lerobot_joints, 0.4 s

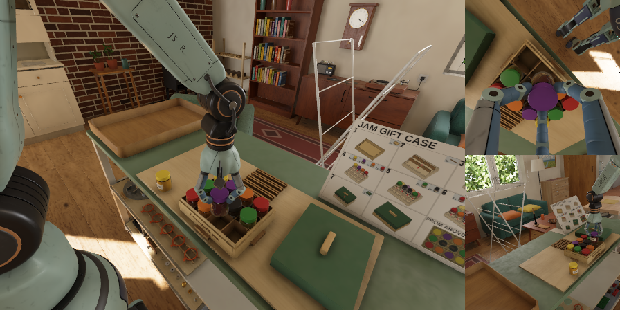R joints 15 5 128 3 40 -122, 331 -94 156, 0 0 -100, -26 97 0, 40, tips 0 -27 146, 25 14 146, -25 14 146. Torso joints 283. Base. Camera 60 -373 533, 62 56 -55, 68 -73 4
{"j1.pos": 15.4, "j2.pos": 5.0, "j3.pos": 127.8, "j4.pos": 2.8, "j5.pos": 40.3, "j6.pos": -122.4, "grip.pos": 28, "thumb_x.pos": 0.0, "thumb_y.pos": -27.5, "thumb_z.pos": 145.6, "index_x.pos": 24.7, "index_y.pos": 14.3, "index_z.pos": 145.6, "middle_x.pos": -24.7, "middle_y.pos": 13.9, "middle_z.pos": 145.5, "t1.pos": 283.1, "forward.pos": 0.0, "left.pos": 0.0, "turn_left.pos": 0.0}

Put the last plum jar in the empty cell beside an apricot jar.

{"j1.pos": 15.3, "j2.pos": 11.3, "j3.pos": 129.6, "j4.pos": 3.7, "j5.pos": 32.7, "j6.pos": -123.4, "grip.pos": 18, "thumb_x.pos": 0.0, "thumb_y.pos": -8.5, "thumb_z.pos": 137.5, "index_x.pos": 0.1, "index_y.pos": -0.7, "index_z.pos": 132.5, "middle_x.pos": -0.7, "middle_y.pos": -0.2, "middle_z.pos": 133.6, "t1.pos": 283.1, "forward.pos": 0.0, "left.pos": 0.0, "turn_left.pos": 0.0}
